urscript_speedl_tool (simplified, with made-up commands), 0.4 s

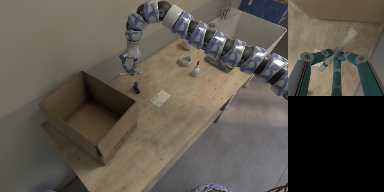R -60 712 738, -8 96 -26, -49 19 85, 8, tips 0 -17 147, 6 8 143, -6 7 143. Camera 1871, 1 78 63, 100 -1 0

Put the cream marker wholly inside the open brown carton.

speedl(in_tool([0.197, -0.127, -0.029, -0.03, 0.14, 0.06]), a=5)
rq_move(255)
set_thumb([0.000, 0.000, 0.000])
set_index([0.000, 0.000, 0.000])
set_middle([0.000, 0.000, 0.000])
